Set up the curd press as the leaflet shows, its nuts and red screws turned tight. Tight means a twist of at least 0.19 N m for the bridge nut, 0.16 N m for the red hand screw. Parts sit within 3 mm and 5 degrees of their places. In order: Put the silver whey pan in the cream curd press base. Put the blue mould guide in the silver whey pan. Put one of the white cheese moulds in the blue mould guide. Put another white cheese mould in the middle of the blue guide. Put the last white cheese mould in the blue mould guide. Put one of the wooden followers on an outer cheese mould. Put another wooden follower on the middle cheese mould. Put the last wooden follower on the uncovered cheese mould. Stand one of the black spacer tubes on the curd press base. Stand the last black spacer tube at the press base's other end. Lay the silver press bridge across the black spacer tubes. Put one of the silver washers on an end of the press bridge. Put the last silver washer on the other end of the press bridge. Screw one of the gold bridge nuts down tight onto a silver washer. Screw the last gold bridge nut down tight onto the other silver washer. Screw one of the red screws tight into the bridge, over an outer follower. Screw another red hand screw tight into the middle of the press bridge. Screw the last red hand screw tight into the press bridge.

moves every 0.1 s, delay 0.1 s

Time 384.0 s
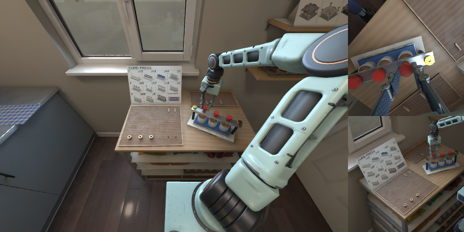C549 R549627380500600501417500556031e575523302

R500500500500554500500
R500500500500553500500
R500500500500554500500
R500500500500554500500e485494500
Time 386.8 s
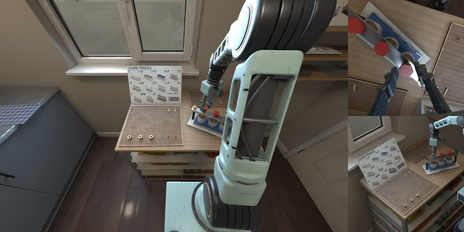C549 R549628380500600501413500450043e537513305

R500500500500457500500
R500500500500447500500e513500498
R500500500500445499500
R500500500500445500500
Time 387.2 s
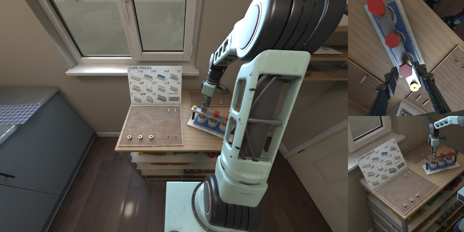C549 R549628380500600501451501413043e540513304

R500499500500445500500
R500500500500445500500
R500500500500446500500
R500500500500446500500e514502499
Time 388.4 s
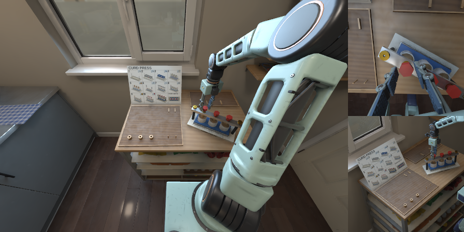C549 R549627380500600501592500538043e556515303

R500500500500445500500
R500501500500446499500
R500500500500446499500
R499500500500445500500e519509500
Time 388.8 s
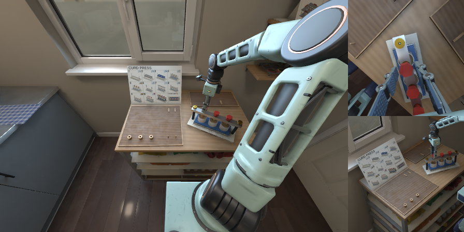C549 R549627380500600501536499593043e562517302

R500500500500445500500
R501500500500446500500
R500500500500445500500
R500501500500446500500
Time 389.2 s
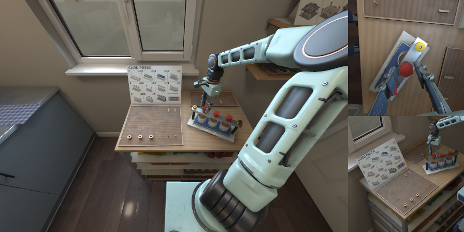C549 R549627380500600501455499590043e570520302

R500500500500450499500e519512502
R500500500500468499500
R500500500500489500500
hold
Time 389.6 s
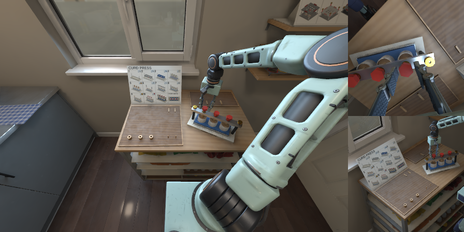C549 R549627380501600501409500542043e577525303

hold
R500500500500501500477
hold
R500500500500500500500
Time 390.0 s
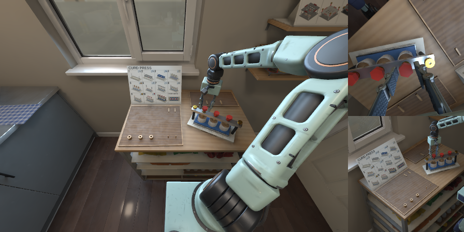C549 R549627380500600501409500540041e577525303

hold
hold
hold
hold
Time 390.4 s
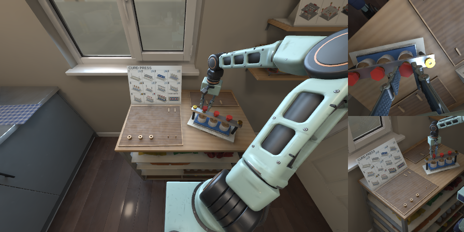C549 R549627380500600501409500540030e577525303

hold
R500500500500523500500
R500500500500545500500
R500500500500554500500
R500500500500554501500
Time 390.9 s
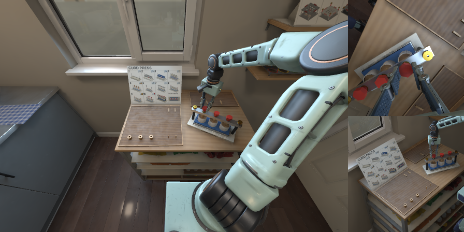C549 R549627380500600501434500575030e574522302

R500500500500555501500
R500500500500554500500
R500500500500554500500
R500500500500554500500e486494500
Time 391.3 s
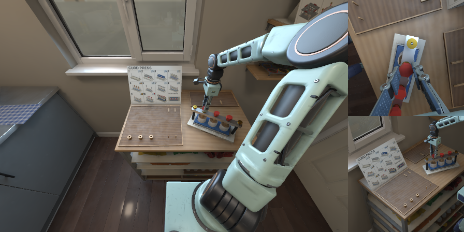C549 R549627380500600501509499600030e566518302

R500501499500555500500
R501501499500555500500
R500501499500554500500
R500501499500555500500
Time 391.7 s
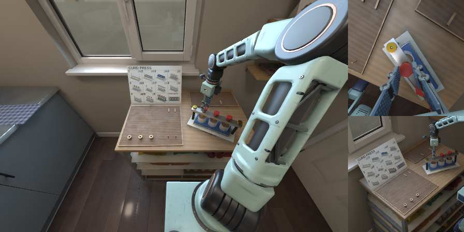C549 R549628380500600501579499561030e559516303

R500501499500555500500
R500501499500555501500
R500501499500554501500e490498500
R500501499500555500500
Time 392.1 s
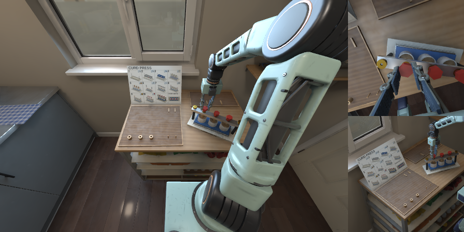C549 R549628380500600501599500483030e552514303

R500501499500554500500
R500501499500555501500
R500501499501554501500
R499501499501554500500
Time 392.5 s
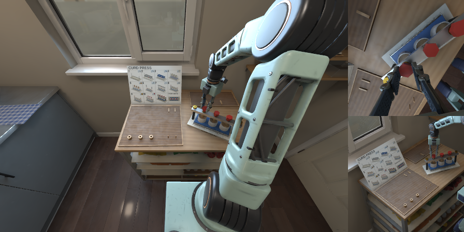C549 R549628380500600500555500416030e547513304

R499501499500554500500e492499500
R499501499500554500500
R500501499501555500500
R499501499500554500500
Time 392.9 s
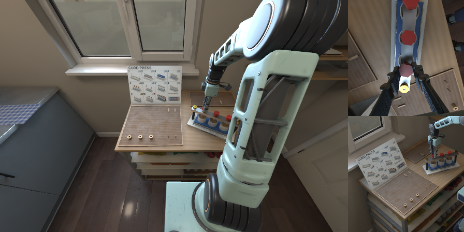C549 R549628380500600501476501403030e543513304

R500501499500554500500
R500501500500551500513
R500501500500532500500
hold
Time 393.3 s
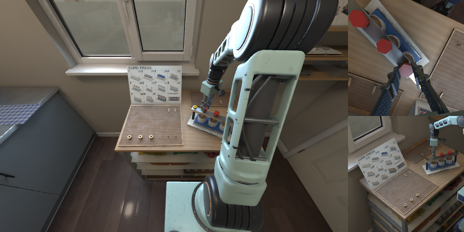C549 R549628380500600501416500446032e538513305

R500500500
R500500500500496500500
R500500500500477500500
R500500500500457499500
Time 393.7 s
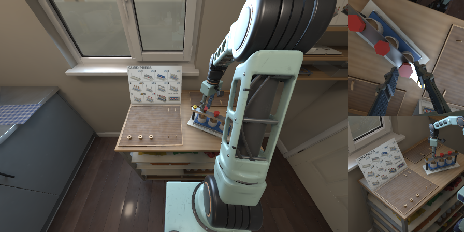C549 R549628380500600501418500443043e537513305

R500500500500447500500
R500500500500445500500e514500498
R500500500500446500500
R500500500500446500500
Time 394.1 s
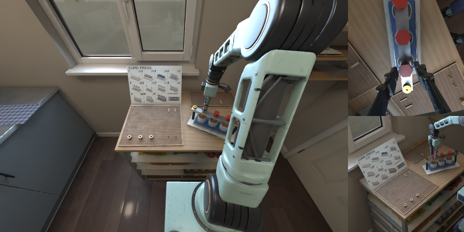C549 R549628380500600501482501402043e542513304

R500500500500446500500
R500500500500445500500
R500500500500445500500
R500500500500446500500
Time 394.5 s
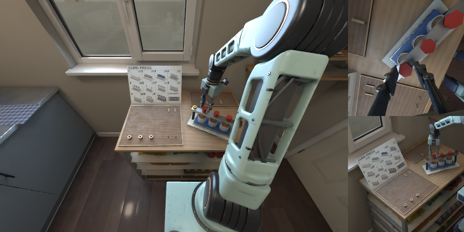C549 R549628380500600501560501420043e546513304

R500500500500446500500e515502500
R500500500500445500500
R501500500500445499500
R500500500500445499500
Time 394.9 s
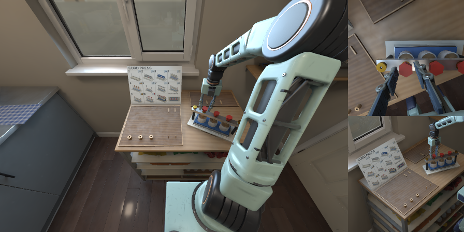C549 R549628380500600501599500490043e552514303

R499500500499447500500
R500500501499446500500e517506500
R500500501500445500500
R500500500500445500500
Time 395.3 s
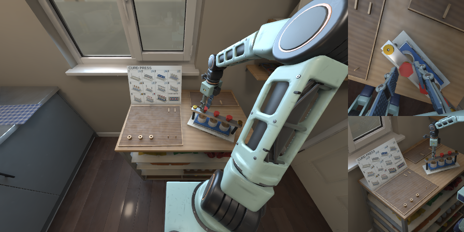C549 R549628380500600501576499565043e558516303

R500500499500445500500
R500500500500445500500
R500500500500446500500
R500500500500446500500e520509500
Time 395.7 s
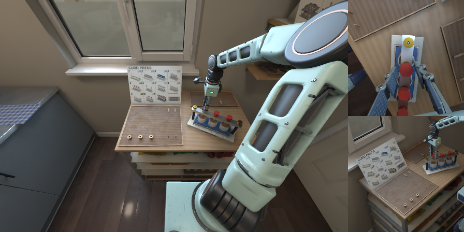C549 R549628380500600501503499600043e565518303

R500501500500446500500
R500501500500446500500
R499500500500445500500
R500500500500449500500
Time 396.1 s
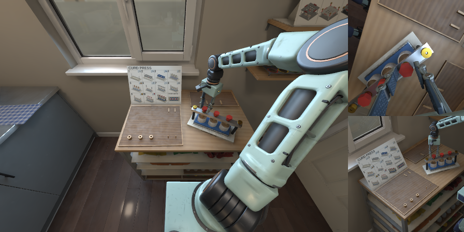C549 R549628380500600501429499570043e573522303

R500500500500469500500
R500500500500489500500
hold
hold
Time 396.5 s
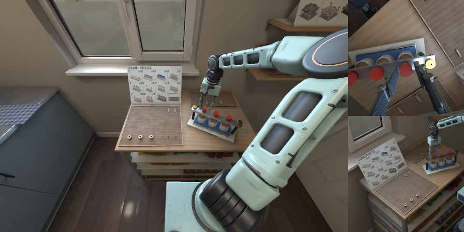C549 R549628380500600501408500538043e577525303

R500500500500501500477
hold
hold
hold
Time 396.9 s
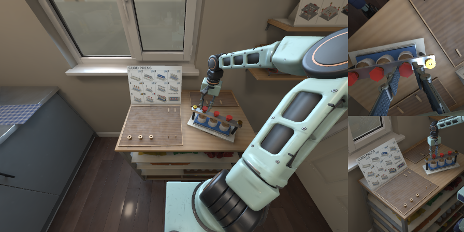C549 R549628380500600501408500539031e577525303

hold
hold
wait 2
R500500500500522500500e495496499
R500500500500545500500
